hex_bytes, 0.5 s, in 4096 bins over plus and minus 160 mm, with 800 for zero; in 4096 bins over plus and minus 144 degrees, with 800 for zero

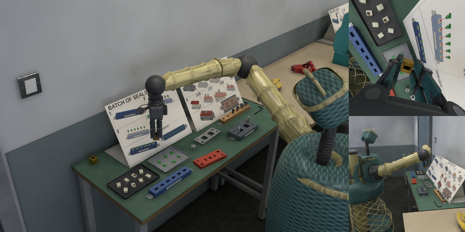R -80 902 1409, -1 100 0, -11 -1 99, 28. Base. Camera 1058, 0 50 86, 100 0 0

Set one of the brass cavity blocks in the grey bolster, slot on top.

24DA258028017FD771FFF800800800
